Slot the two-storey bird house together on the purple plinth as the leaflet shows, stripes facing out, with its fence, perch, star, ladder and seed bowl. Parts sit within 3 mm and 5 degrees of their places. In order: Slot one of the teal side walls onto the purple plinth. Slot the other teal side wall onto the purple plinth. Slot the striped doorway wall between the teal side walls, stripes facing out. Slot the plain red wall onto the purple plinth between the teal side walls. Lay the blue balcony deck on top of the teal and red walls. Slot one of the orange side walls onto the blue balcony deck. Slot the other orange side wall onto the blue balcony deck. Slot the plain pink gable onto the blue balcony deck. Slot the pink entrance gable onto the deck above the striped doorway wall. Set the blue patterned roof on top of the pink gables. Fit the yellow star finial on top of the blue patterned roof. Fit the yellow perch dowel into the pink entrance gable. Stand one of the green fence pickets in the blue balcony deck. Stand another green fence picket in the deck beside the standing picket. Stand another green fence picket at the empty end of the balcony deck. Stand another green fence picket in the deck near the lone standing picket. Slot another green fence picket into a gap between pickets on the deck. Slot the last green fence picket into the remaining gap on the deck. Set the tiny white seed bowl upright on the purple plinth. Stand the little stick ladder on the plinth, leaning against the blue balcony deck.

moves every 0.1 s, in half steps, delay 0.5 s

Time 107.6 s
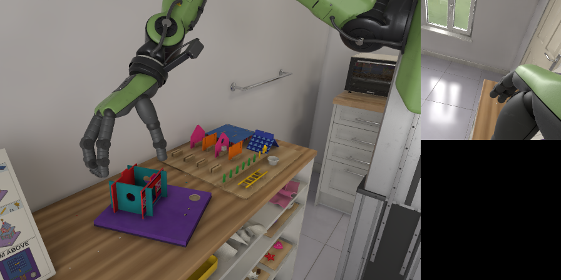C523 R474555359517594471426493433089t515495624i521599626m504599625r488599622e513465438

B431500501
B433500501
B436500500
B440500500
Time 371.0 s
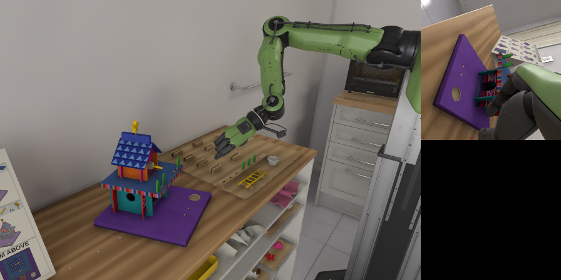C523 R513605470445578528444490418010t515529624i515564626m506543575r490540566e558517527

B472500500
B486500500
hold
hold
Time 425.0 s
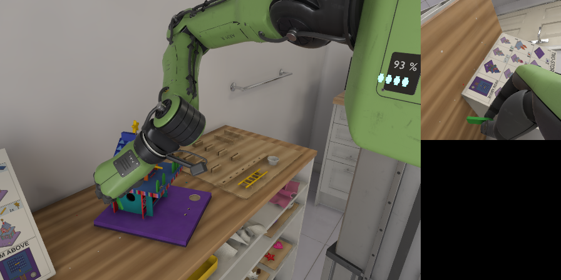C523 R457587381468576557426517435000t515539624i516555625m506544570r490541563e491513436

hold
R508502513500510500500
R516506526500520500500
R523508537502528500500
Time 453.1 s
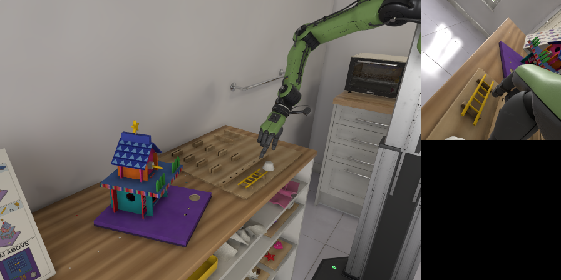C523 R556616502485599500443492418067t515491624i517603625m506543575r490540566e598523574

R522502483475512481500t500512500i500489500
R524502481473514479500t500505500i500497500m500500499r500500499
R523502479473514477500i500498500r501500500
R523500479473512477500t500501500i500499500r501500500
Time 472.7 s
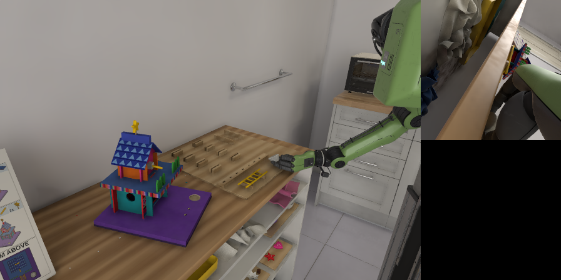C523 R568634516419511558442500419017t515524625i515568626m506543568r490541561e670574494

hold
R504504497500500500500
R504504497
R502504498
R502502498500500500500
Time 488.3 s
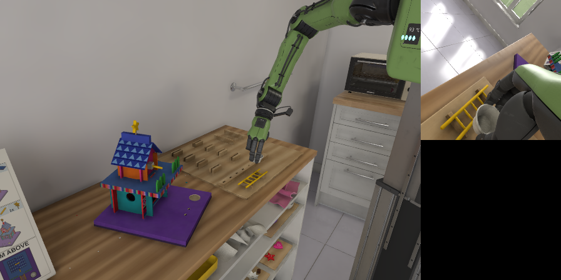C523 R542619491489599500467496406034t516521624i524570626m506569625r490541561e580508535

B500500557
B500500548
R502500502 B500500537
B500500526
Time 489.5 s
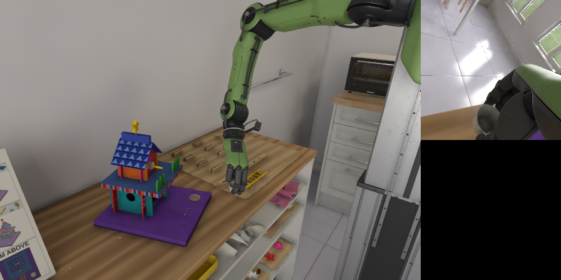C523 R522619443490599495512496401034t516521624i524570626m506569625r490541561e537508499

R426500520501526496500
R412496522501532496500
R406492523500534498500
R410488522498534498500
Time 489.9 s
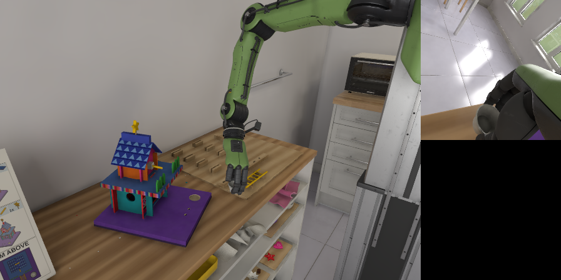C523 R521619443490599495511496401034t516521624i524570626m506569625r490541561e537508499

R434488519498526498500
R457492514500518500500
R479496507
hold
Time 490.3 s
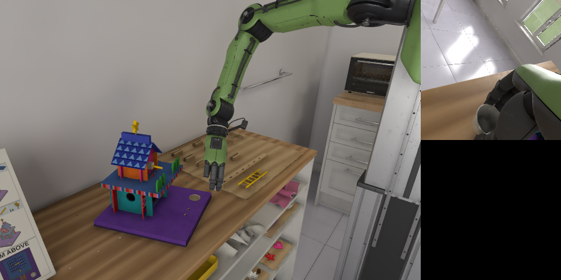C523 R505618447492600498491497400034t516521624i524570626m506569625r490541561e535508498

R500500498
hold
hold
hold
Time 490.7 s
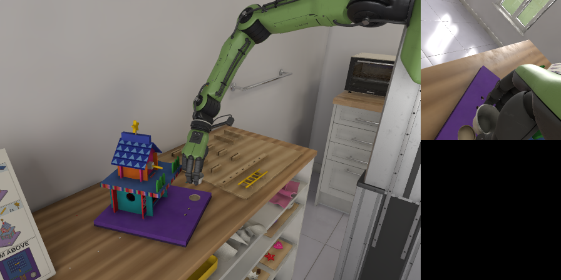C523 R492616451493600498474496404034t516521624i524570626m506569625r490541561e534509496

R500504500
R500518500e502520500
R500534500e502536502
R500544500e502544502
R500542498e500544500
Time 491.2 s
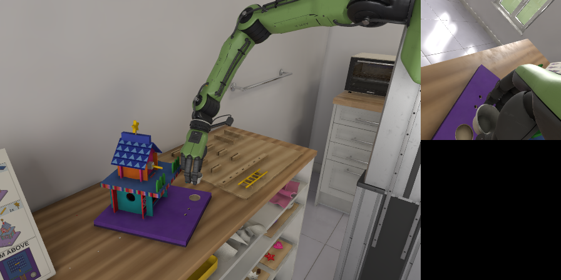C523 R492616451492600498474496404034t516521624i524570626m506569625r490541561e534509496

R500532498e500532500
hold
hold
hold
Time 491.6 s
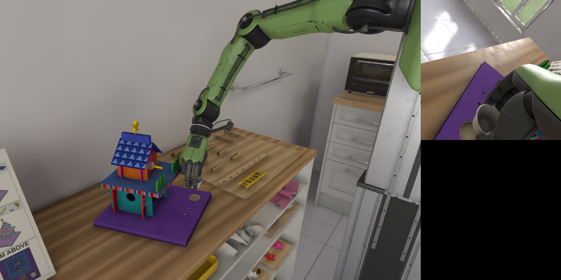C523 R492621451492600498474496404034t516521624i524570626m506569625r490541561e534513496

hold
hold
hold
R498500500498502500500
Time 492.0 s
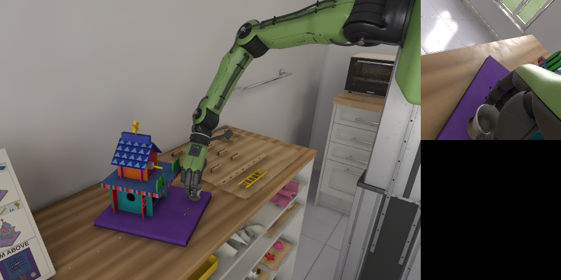C523 R491627450492600498474496404034t516521624i524570626m506569625r490541561e534520496

hold
R500498498
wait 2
R502500500
R502508500e500510500
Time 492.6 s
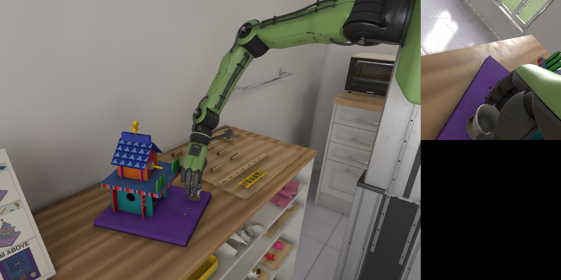C523 R491627451492600498473496404034t516521624i524570626m506569625r490541561e534520496

R502522500e500522500
R500528500e498530500
R498522500e498524498
Re498510498
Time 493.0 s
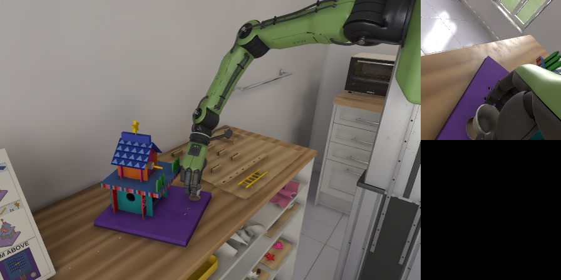C523 R491626450492600498473496404034t516521624i524570626m506569625r490541561e534520496

R500504500500500500500
hold
R500502500
hold
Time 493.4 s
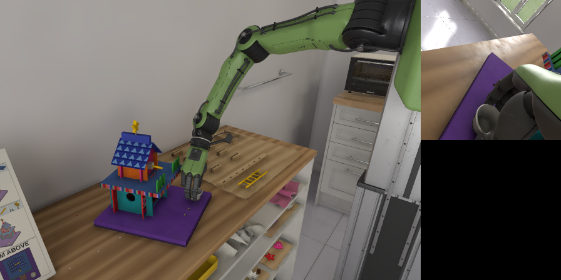C523 R492631450492600498473496404034t516521624i524570626m506569625r490541561e534524496

Rt500503500i500499500m500499500
Rt500501500m500499500
Rt500499500i500501500m500501500
Rt500497500i500503500m500503500
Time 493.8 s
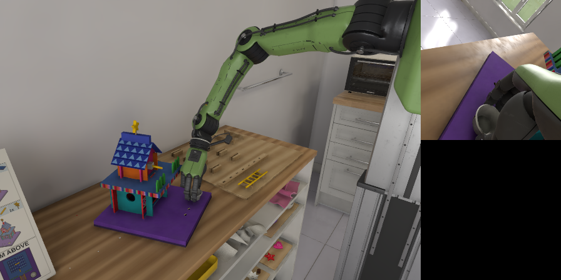C523 R491631450493600498473496404034t516520624i524570626m506568625r490541561e534525496

Rt500496500i500504500m500504500
Rt500493500i500508500m500509500r500500501
Rt500484500i500514499m500514500r500499503
Rt500482500i500511499r500499504
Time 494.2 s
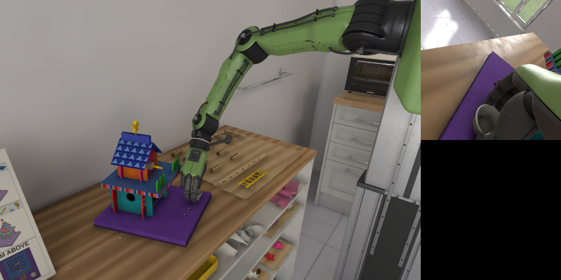C523 R491631450493600498473496404035t516520624i524570626m506569625r490541561e533524496

Rt500482500
Rt500487499r500500502
Rt500495500
R500500502t500505500
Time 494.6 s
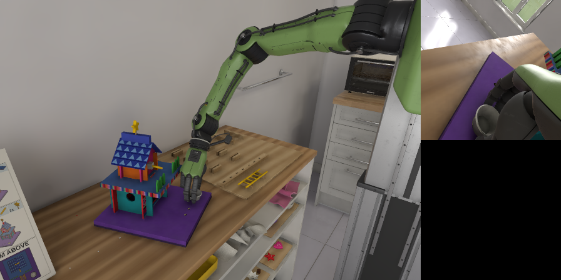C523 R491631450493600498473496404044t516518624i524577626m506576626r490541562e533524496

Rt500510501
hold
Rt500507500
R504500497t500506500
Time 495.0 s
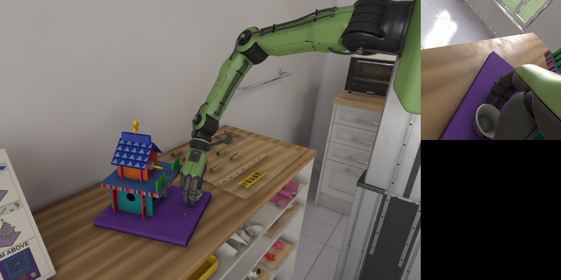C523 R491632450493600498473496404072t515498624i524586625m506585625r490540565e534525496

R509500495500498498500
R513500494499498496500t500505500
R509500495t502505500
Rt502506500
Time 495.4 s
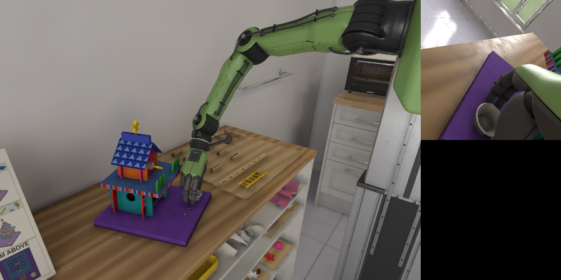C523 R491631451493600498473496404065t515506624i524586625m506585625r490540566e534525496

Rt503506500
hold
R500496498
R502484498t504507501e498486498
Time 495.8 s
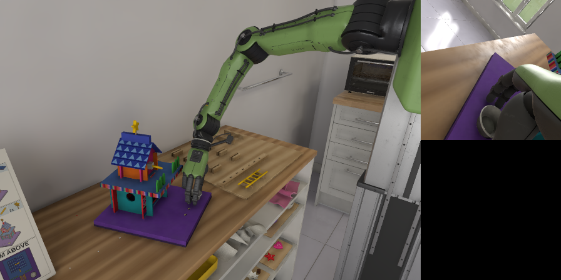C523 R493632450494600498474496404064t513507624i524586625m506585625r490540566e534524496

R502468498e500468500
R502454500t501500500e498456498
R502448502t499496500e496450497
R502448502500500500500t498496500e496450497
R502456502t498497500e502456502
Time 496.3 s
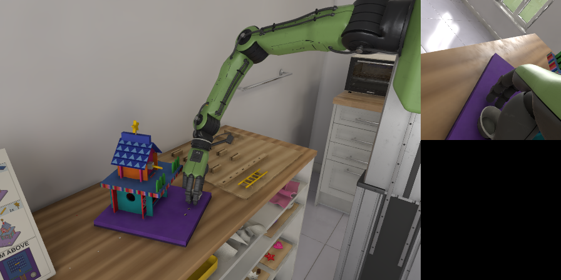C523 R493631450494600498474496404062t515509624i524586625m506585625r490540566e534524496

R500470502e504472503
hold
R500500500
hold
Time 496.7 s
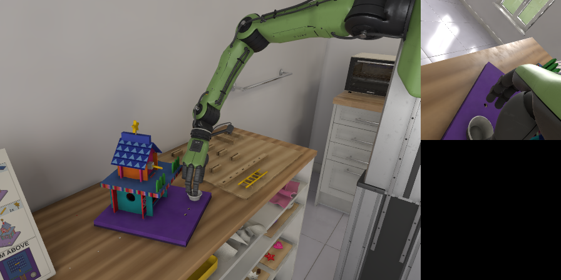C523 R493621450495600497474496403061t516510625i524586625m506585625r490540566e533515496

hold
hold
B498500501
B489500501
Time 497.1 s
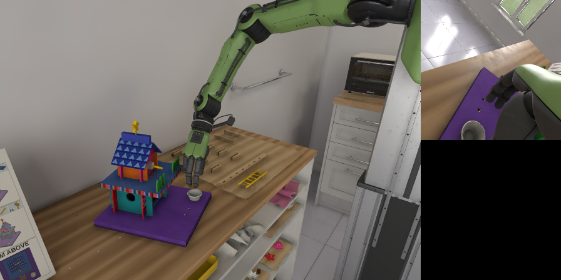C523 R494616450495600497474496404062t515508625i524586625m506585625r490540566e534509496

B475500500
B461500500
B450500500
B443500500
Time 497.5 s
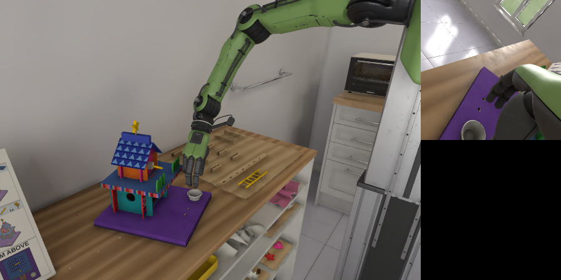C523 R493616450495600497474496404062t515508625i524586625m506585625r490540566e534509496

B440500499
B442500500
B447500500
B456500500
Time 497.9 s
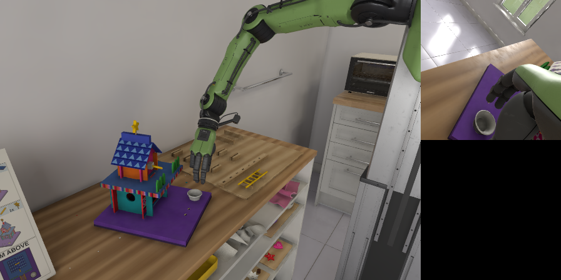C523 R500617459495600498474497404062t515508625i524586625m506585625r490540566e539509503

B468500500
B483500500
hold
hold
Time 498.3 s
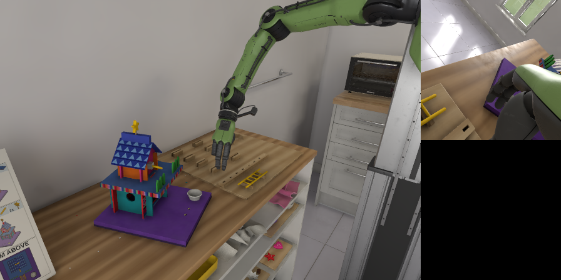C523 R516616480495600497474496404062t515508625i524586625m506585625r490540566e555509523

hold
hold
hold
R504502499500510500500t500503500i499495501m500496500
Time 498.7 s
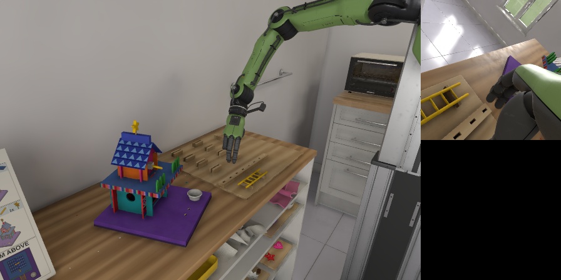C523 R524616490494600497474496404062t515508625i524586625m506585625r490540566e563509535

R501508492502520498500t500504500m500495500
R502512488501528496500t500504500i500496500
R504514487501534494500t500502500i500499500m500499500
R507514489501536494500t500504500i500498500m500498500r500500498
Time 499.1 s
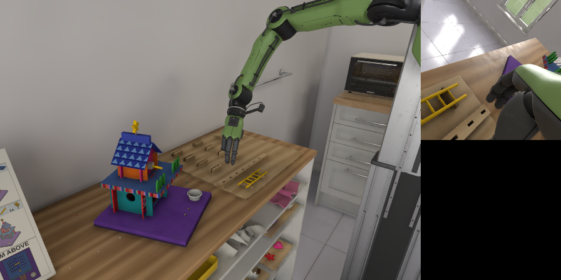C523 R523616488495600498474496404062t515508625i524586625m506585625r490540566e563509535

R507512491501536496500t500501500i500499500m500499500r500500501
R507510489501538496500t500503499i500497499m500498499r500500499
R507506489499538496500t500499500i500501500m500501500r500500501
R507506489499536496500t500499500i500501500
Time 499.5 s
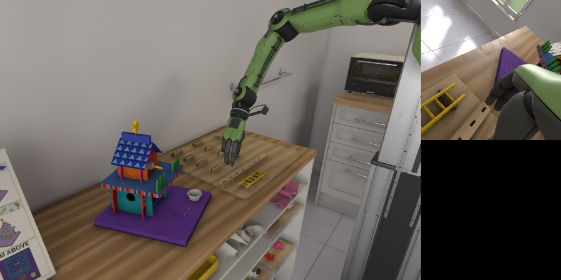C523 R524618487497600499458498409054t515512625i524581626m506581625r490540566e565511536

R507504491499536496500
R509502491497538496500
R509500491498538498500
R509500493498536498500
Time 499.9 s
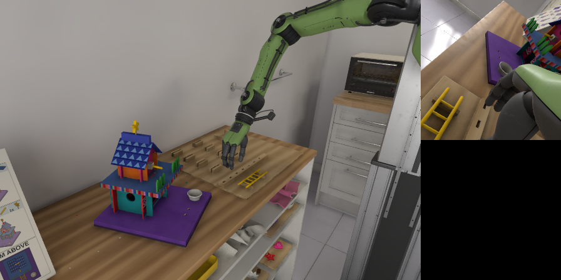C523 R525621485501600500435501424049t515515624i524578625m506579625r490540565e568514537

R511498492498536498500
R511496492496538499500
R511496494496538499500
R514494496496536499500
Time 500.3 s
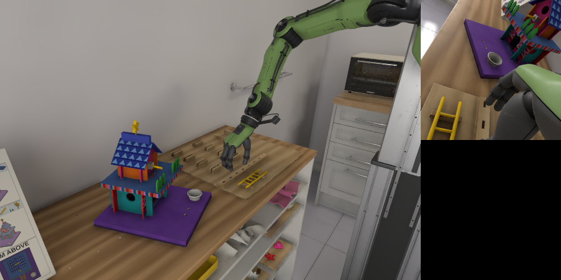C523 R527622483504600499416502445052t515513624i524580625m506580625r490540566e570517538

R514492496496536501500
R514490496498536500500
R516488496496538501500
R516488498496538501500
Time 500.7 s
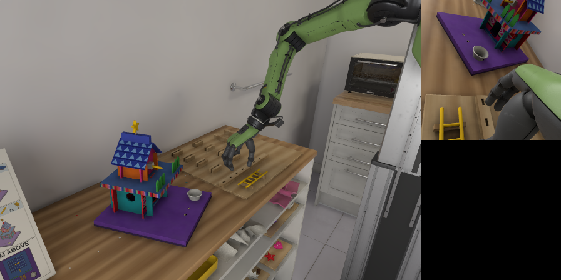C523 R529621482504600495404503471052t515513624i524580625m506580625r490540566e574521539

R516488500496536501500
R518486500496536503500
R518484500496536503500
R520482501496538503500
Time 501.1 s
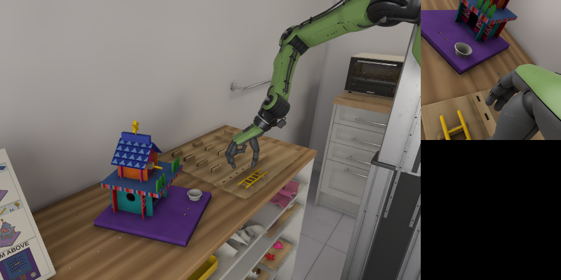C523 R532619481503600492400502498052t515513624i524580625m506580625r490540566e577524539

R521482503496538503500
R523480503496536503500
R521480503497534504500
R517484504498528502500
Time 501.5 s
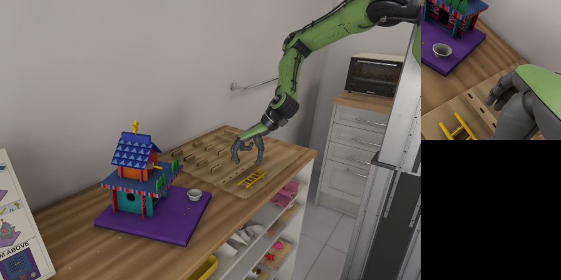C523 R535616480498599488403502526052t515513624i524580625m506580625r490540566e580528540

R512490502498518502500
R506494501
R502498500500502500500
hold
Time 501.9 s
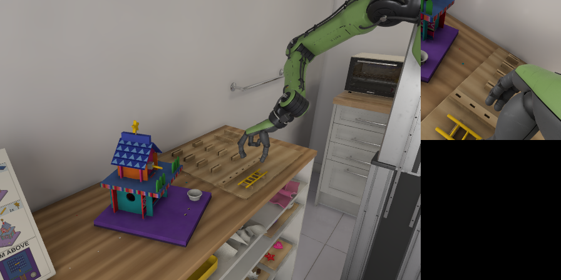C523 R540612481492599486414500551052t515513624i524580625m506580625r490540566e584532539

hold
R500502500
R500510500e502510500
R500526500e500526500
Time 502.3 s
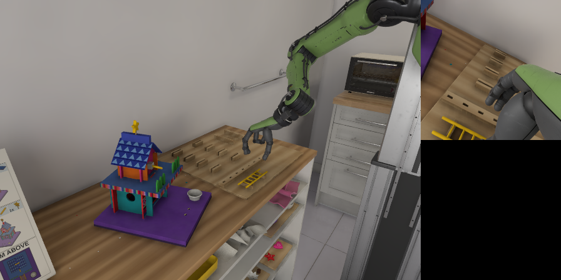C523 R542610482489598486420500561052t515513624i524580625m506580625r490540566e586534539

R500540500e502542500
R500550500e504550499
R502550500e506550499
R502544500e500546500
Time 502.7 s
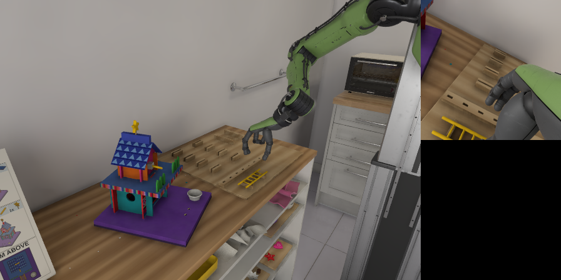C523 R541610482489598486421500561052t515513624i524580625m506580625r490540566e586534539

R502530500e496532501
hold
hold
hold
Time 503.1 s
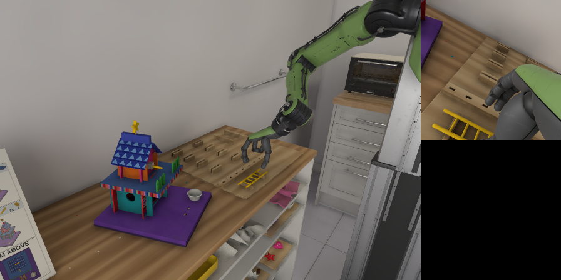C523 R541620482490599486421500561052t515513624i524580625m506580625r490540566e586542539

hold
hold
R500506500e500508500
R500520498e500522500
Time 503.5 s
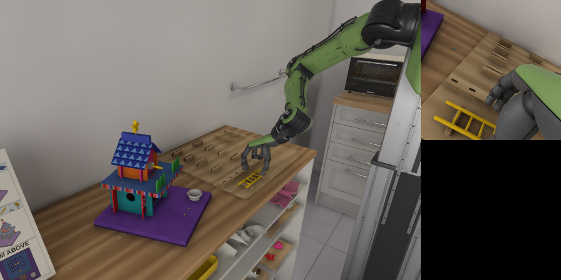C523 R541625482489598486421500561052t515513624i524580625m506580625r490540566e586549539

R500532498e500536500
R502536500e500538500
R502528500e500528500
hold
hold
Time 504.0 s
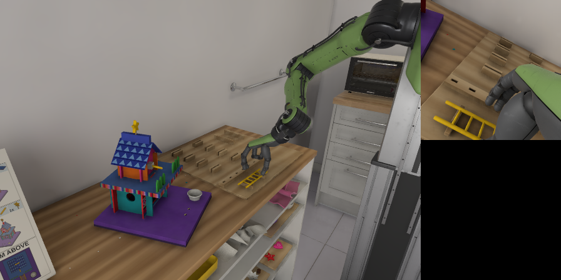C523 R541625482489598486421500561052t515513624i524580625m506580625r490540566e586549539

hold
hold
Rt500501500i500499500m500499500
Rt500505500i500495500m500495500
